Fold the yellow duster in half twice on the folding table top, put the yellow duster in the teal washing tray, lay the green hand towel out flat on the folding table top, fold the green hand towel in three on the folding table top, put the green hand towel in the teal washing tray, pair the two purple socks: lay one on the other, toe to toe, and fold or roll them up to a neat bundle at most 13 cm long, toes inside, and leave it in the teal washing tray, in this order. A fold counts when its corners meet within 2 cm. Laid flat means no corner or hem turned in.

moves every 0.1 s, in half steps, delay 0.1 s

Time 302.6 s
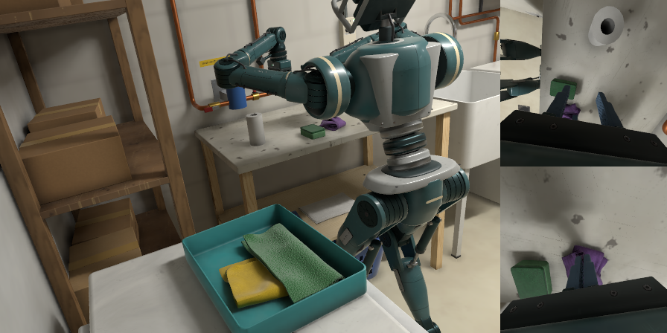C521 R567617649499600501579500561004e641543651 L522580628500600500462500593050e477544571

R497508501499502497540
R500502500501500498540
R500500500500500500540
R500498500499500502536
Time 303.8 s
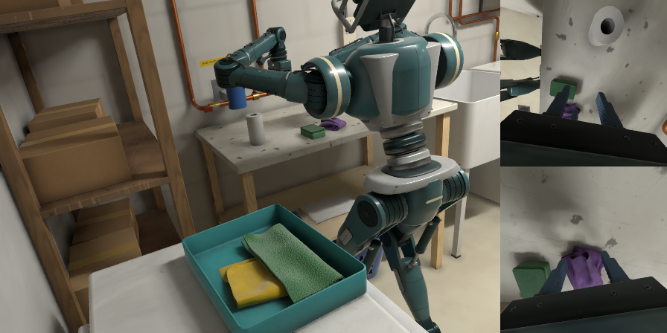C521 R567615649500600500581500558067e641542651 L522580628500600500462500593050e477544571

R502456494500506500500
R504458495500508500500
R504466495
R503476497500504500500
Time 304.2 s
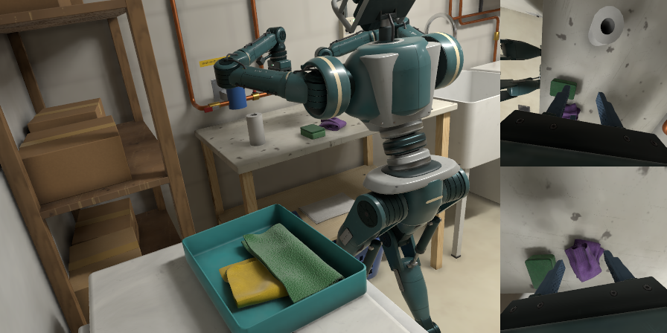C521 R568606648500600500584500554073e642538650 L522580628500600500462500593050e477544571

R501488498
R500496500500500500503
hold
hold
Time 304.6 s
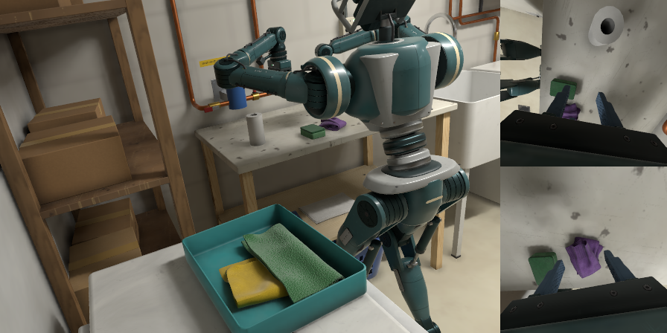C521 R568604647500600500584500554076e643536650 L522580628500600500462500593050e477544571

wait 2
R500502500500502500500
R501506498500504500508
R502510496500506500500
R502512494500506500512
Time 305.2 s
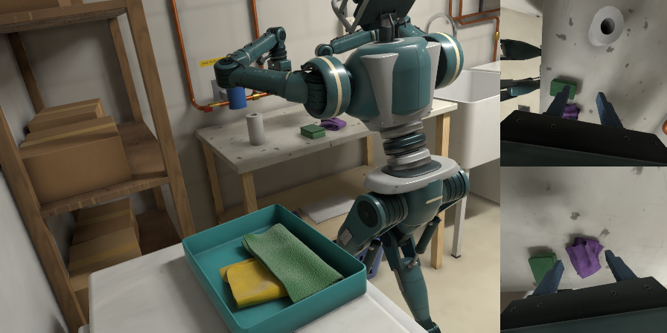C521 R568605647500600500585500552082e643537650 L522580628500600500462500593050e477544571

R504516491498508499500
R504520491498510499510
R506522492500512500500
R506522492500510500506
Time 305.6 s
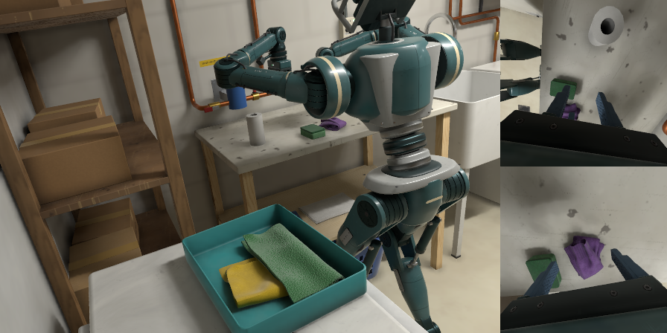C521 R569609645500600500589500546103e643538650 L522580628500600500462500593050e477544571

R503524493500508500500
R502528494500508500500
R502536494e493508501
R502542494501502498500
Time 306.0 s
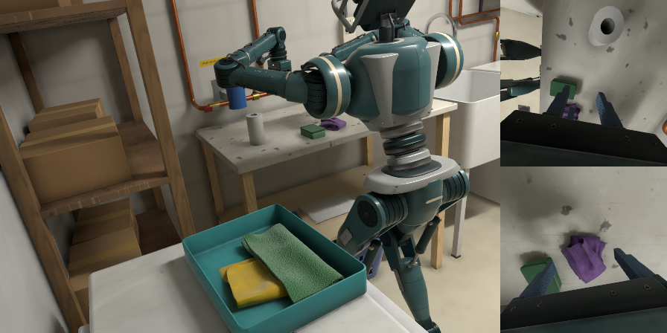C521 R570615644500600500592500540108e643540651 L522580628500600500462500593050e477544571

R502538496
R501534498
R500526500
R500516500
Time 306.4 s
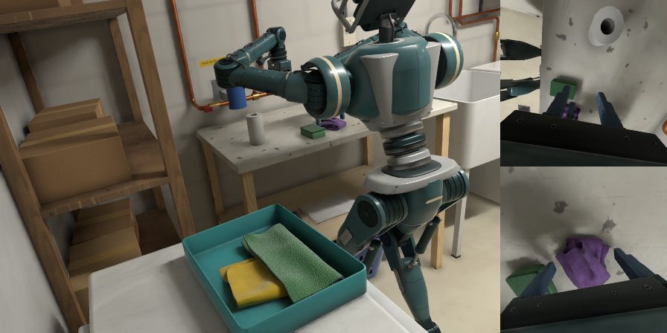C521 R571623643501600500592499539108e641544651 L522580628500600500462500593050e477544571

R500506500
R500502500
R500500500500500500460
R500500500500500500460
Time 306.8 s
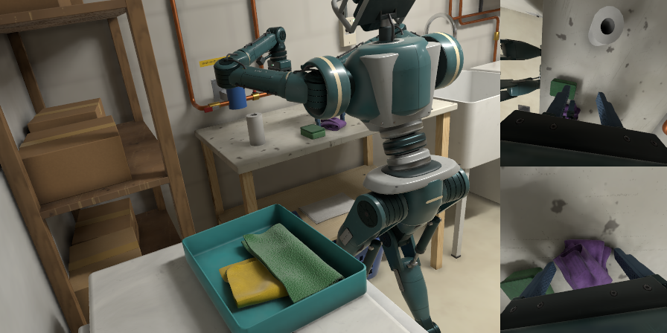C521 R570624643501600500592499539108e641544651 L522580628500600500462500593050e477544571

R500500500500500500460
R500500500500500500490
R500500500500500500490
R500500500500500500490
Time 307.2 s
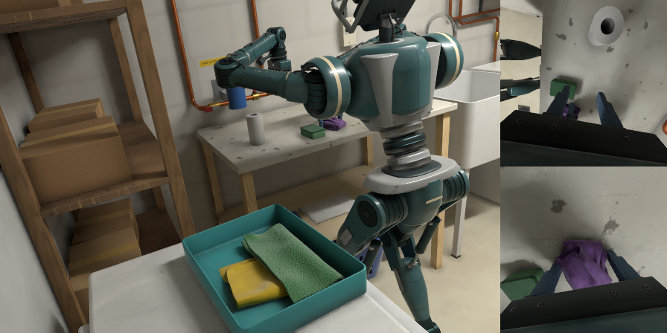C521 R570624643501600500592499539083e641545651 L522580628500600500462500593050e477544571

R500500500500500500490
R500500500500500500490
R500500500500500500490
R500500500500500500490
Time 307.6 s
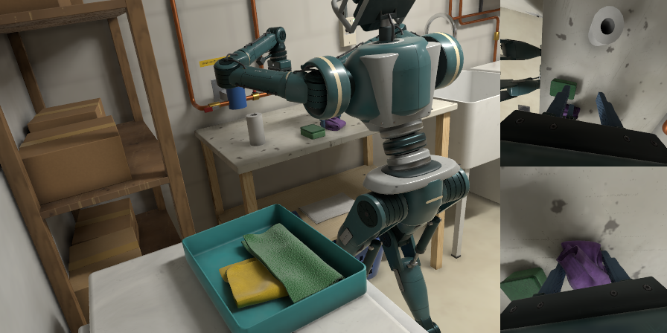C521 R570624643501600500592499539061e641545651 L522580628500600500462500593050e477544571

R500500500500500500490
R500500500500500500490
R500500500500500500490
R500500500500500500490
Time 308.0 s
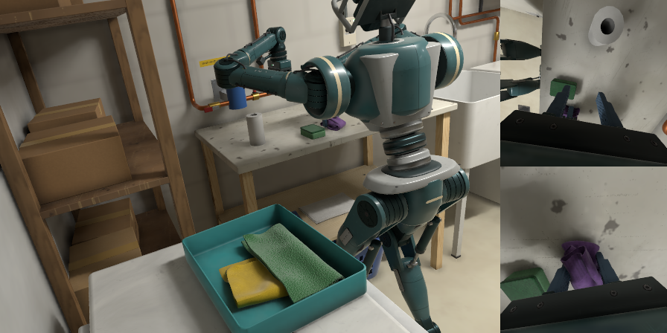C521 R570624643501600500592499539039e641544651 L522580628500600500462500593050e477544571

R500500500500500500490
R500500500500500500490
R500500500500500500490
R500500500500500500490
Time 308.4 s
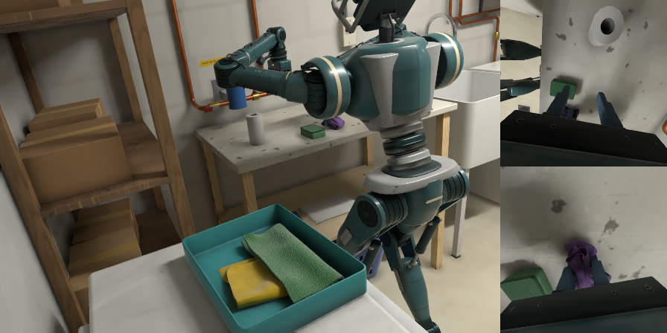C521 R570624643501600500592499539020e641544651 L522580628500600500462500593050e477544571

R500502500500500500490
R500502500500500500493
R500502500500500500493
R500500500500500500494
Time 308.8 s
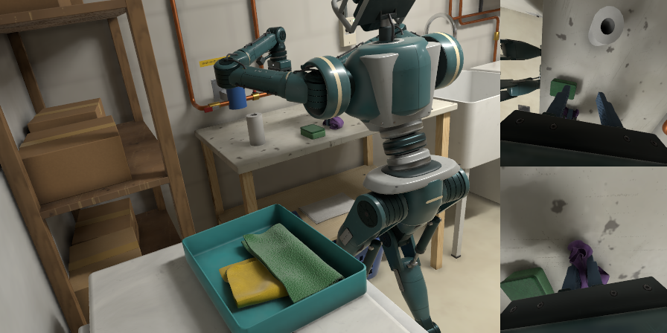C521 R570624643501600500592499540012e641544651 L522580628500600500462500593050e477544571

R500500500500500500494
R500500500500502500494
hold
hold
R500502500
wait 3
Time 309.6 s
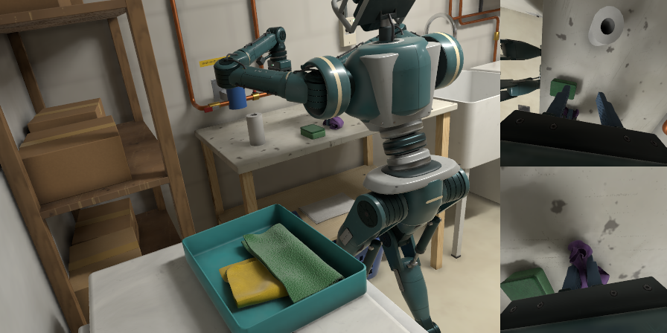C521 R570624643501600500592499539012e641544651 L522580628500600500462500593050e477544571

R500494500
R501484498
R502470496499500502500
R502458496
R503446499
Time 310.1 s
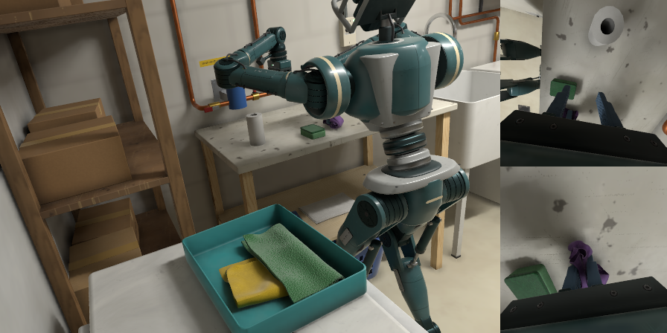C521 R571621643500600500592500539012e642543651 L522580628500600500462500593050e477544571

R503440497e510466491
R502436494e511462489
R504432495
R505428498
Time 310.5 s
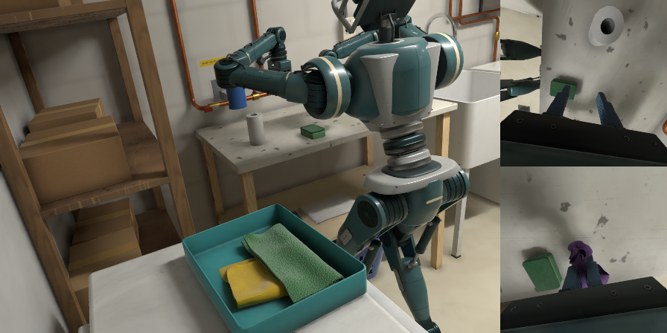C521 R571608642500600500592500539012e645536649 L522580628500600500462500593050e477544571

R506428500
R506432500
R504442500499502502500
R503458499e506478490
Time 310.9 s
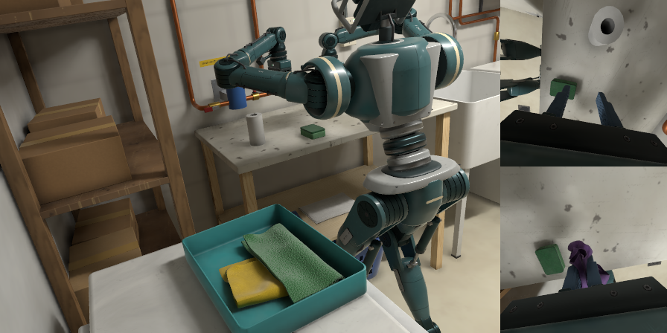C521 R573592642500600500592500539012e647530647 L522580628500600500462500593050e477544571

R503474499
R500488500
hold
hold
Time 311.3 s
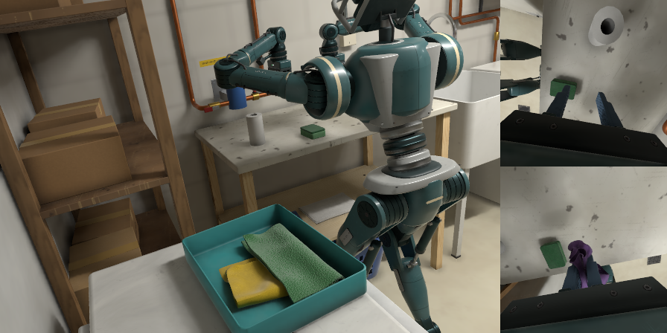C521 R573586642499600500592501538012e649527646 L522580628500600500462500593050e477544571

hold
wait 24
B500500501
B499501505
B496503514
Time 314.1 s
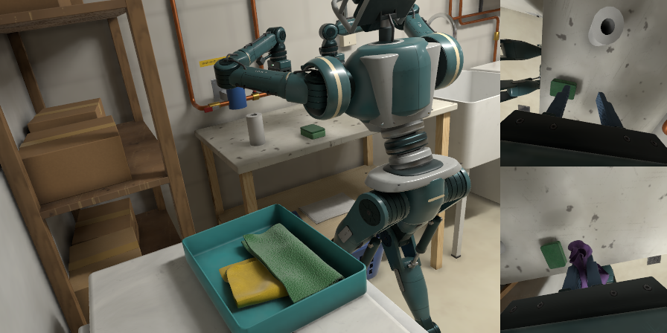C521 R573586642499600500592501538012e648527646 L522580628500600500462500592050e477544571

B493505525
B491507535
B489509543
R500500500 B487511551
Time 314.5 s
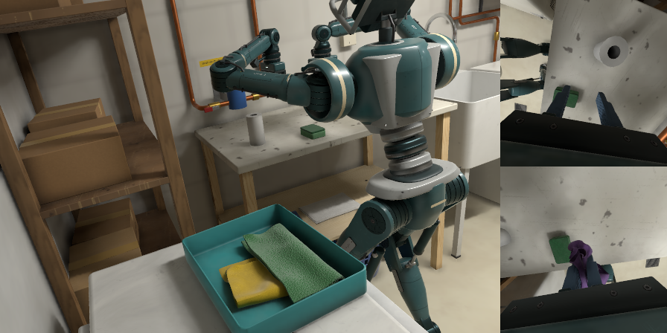C521 R561586634499600500588501548012e636527645 L512580614500600500452500588050e473544553

B485512559
B483513566
B482513570
B481514574
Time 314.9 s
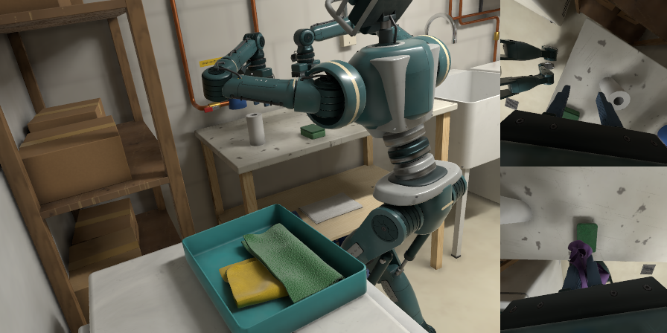C521 R542586615500600500577500564011e613527641 L497580586500600500436500577050e472544518

R500500500500498500500 B480515576
B479515578
B479515578
B480514576
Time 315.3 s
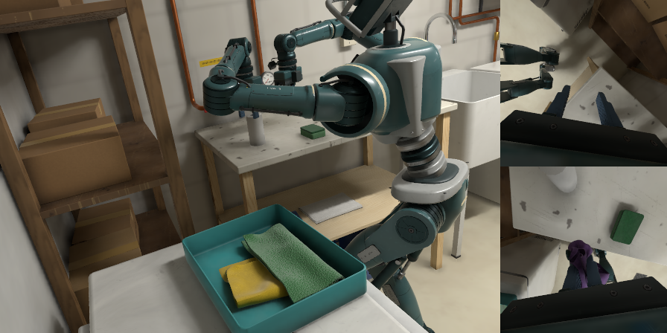C521 R526586591500600500561500579011e593527634 L488580554500600500421500562050e476544487

B481514574
B482513570
B484513564
B485511557
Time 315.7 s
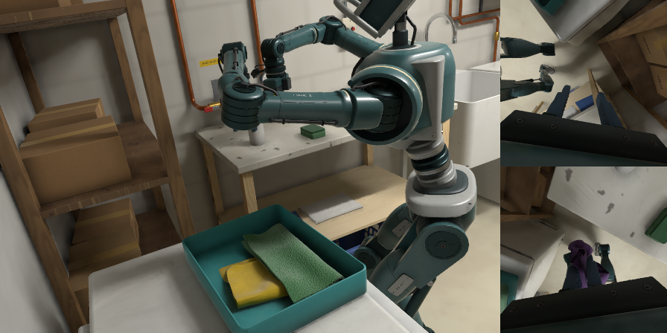C521 R514586563500600500542500591011e570527619 L486580519500600500409500542050e490544450

R501500502 B487510550
B489508542
B492507533
B495505523
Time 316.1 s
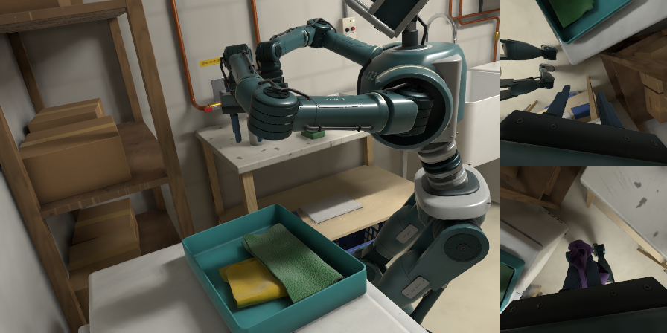C521 R511586542500600500528500596011e554527604 L490580494500600500404500528050e507544423

B497503513
B499501506
B501502509
R500500500 B502505520
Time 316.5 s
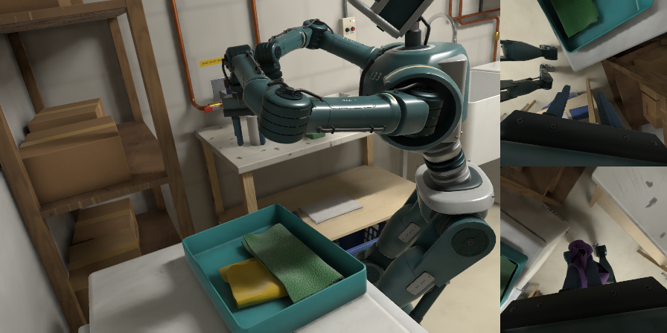C521 R510586538500600499524501597011e551527601 L491580489500600500403500524050e510544419

B503509534
B504512545
B505514554
B506516562
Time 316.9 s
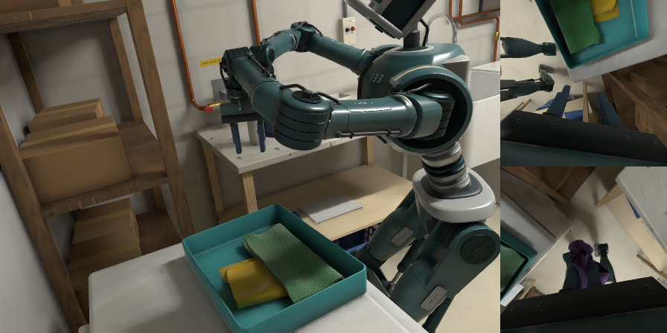C521 R504586524500600499514501599011e541527593 L490580473500600500401500514050e516544408

B506517568
B506518572
B506519575
B506519575
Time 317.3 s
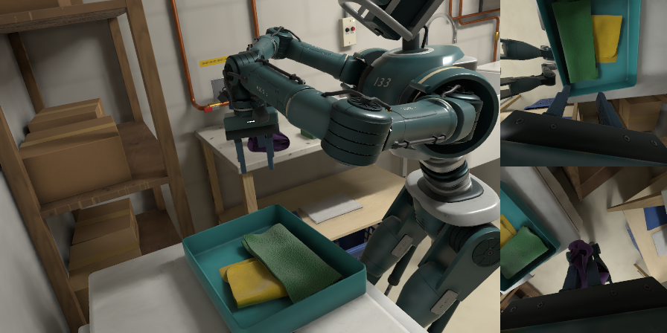C521 R497586490500600500489500599011e514527564 L496580438500600500401500489050e538544378

B506518572
B506517567
B505516561
B504513552
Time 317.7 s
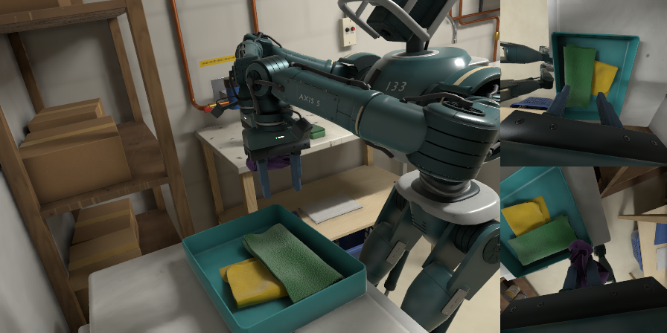C521 R497586460500600500469500595011e499527536 L507580409500600500405500469050e561544360

B504511543
B503508531
B502505519
B501502508
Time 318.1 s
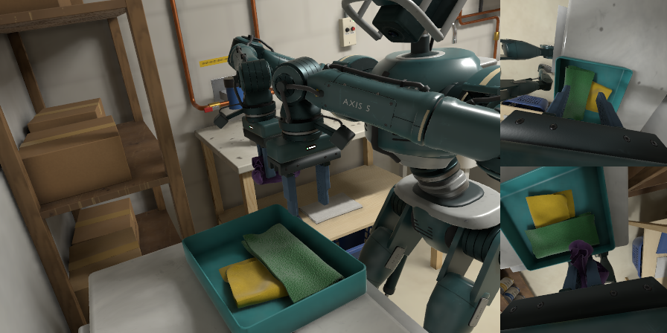C521 R500586446500600500459500591011e493527521 L515580396500600500409500459050e574544352

hold
hold
hold
hold
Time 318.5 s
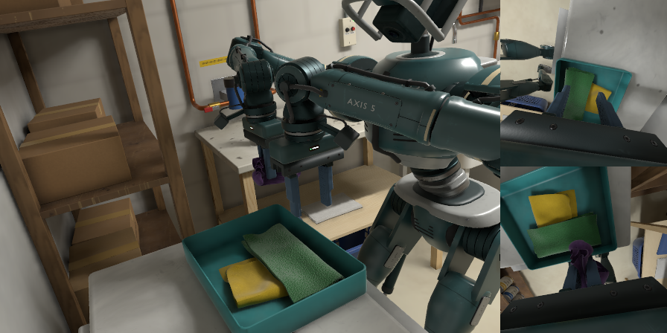C521 R500586446500600500459500591011e493527521 L515580396500600500409500459050e574544352

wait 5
R492504498
R479512497
R461522493500498500500
R446530488500496500500
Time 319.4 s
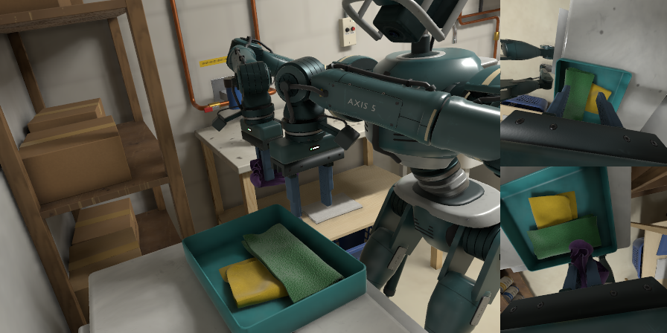C521 R498587445500600500459500591011e493528521 L515580396500600500409500459050e574544352

R432538486
R421544486501496503500
R416546486e492530474
R419546485499496502500e493530473
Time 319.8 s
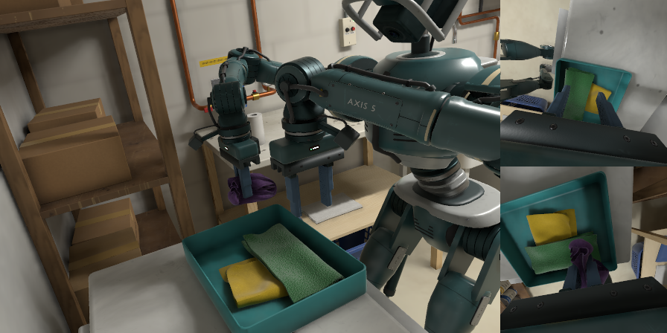C521 R483595443500600500457500590011e490535517 L515580396500600500409500459050e574544352

R425548486e494534471
R434552490499496502500e495536473
R449556492e496536476
R463560494
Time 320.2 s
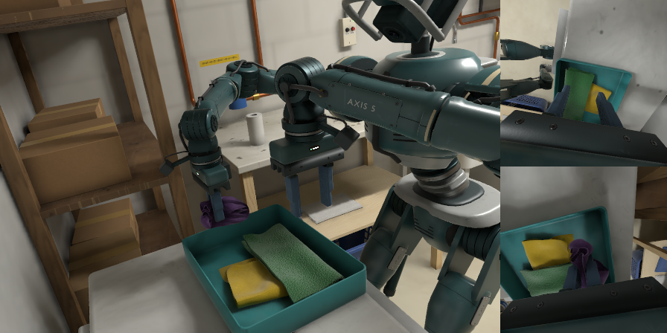C521 R467606440500600500455500589011e489542511 L515580395500600500409500459050e574544352

R478562496
R487562499
R494556499
R496550500
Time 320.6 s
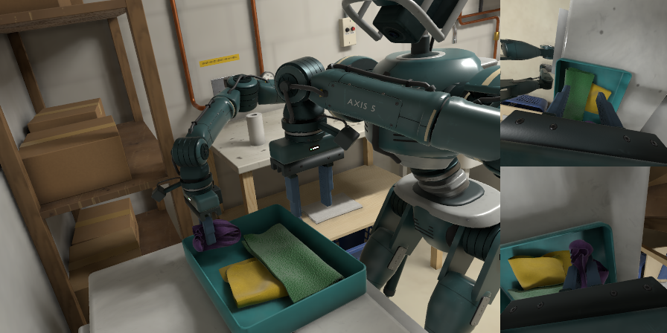C521 R461621439500600500454500589011e488552507 L515580396500600500409500459050e574544352

R496540500
R498530499
R498518499
R498510499
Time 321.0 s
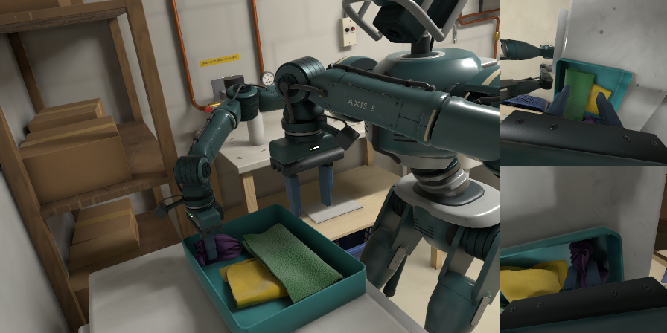C521 R460629439500600500454500589011e488556507 L515580396500600500409500459050e574544352

R500506500e501494494
Re501494498
hold
hold
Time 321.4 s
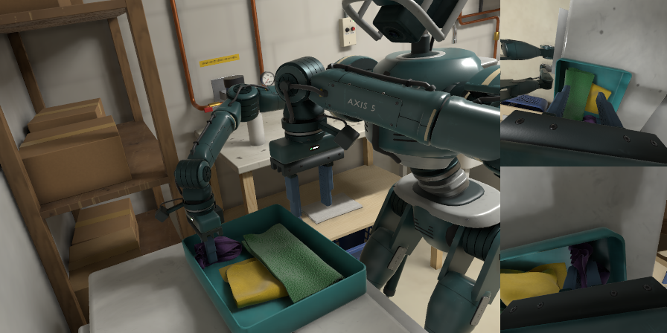C521 R460630438500600500454500589011e488555506 L515580396500600500409500459050e574544352

hold
hold
hold
R501502498
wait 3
R500500500500500500540
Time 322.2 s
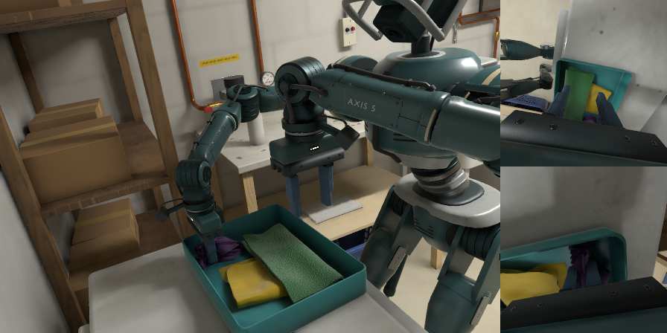C521 R460630438500600500455500589011e488556506 L515580396500600500409500459050e574544352

R500500500500500500540
R500500500500500500540
R500500500500500500533
hold
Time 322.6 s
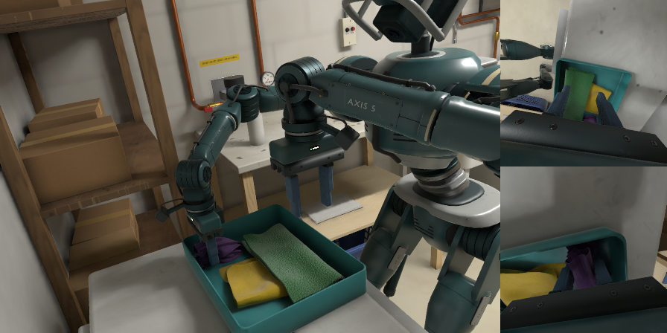C521 R460630438500600500455500589036e488556506 L515580395500600500409500459050e574544352

hold
hold
hold
R500498500
R500494500
